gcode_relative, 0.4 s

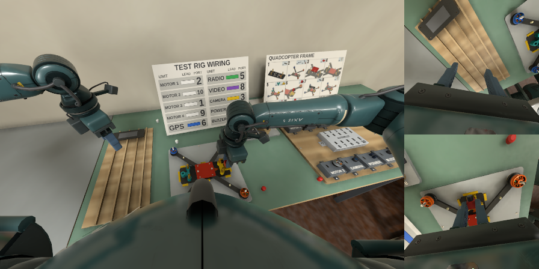R 359 -91 54, 0 0 -100, -98 -20 0, 18. L 376 286 149, 1 0 -100, -60 -80 -1, 62. Base. Head 0 48. Camera 108 0 476, 67 0 -74, 0 -100 0

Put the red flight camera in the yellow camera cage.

T1 G91 G1 X-0.4 Y1.7 Z-6.3 A0.0 B0.0 C0.0 S0.0
